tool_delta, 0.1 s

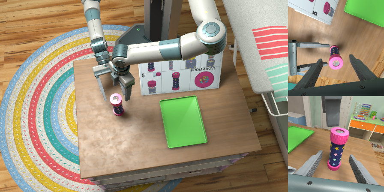R -158 1293 566, 29 43 -86, -95 0 -32, 85. L -113 1180 541, -8 99 -11, 58 -5 -81, 85. Base. Camera 1395, -1 92 40, 100 1 0

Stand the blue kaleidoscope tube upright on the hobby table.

R500499450500500500500 L531502475494483466500 B500500500
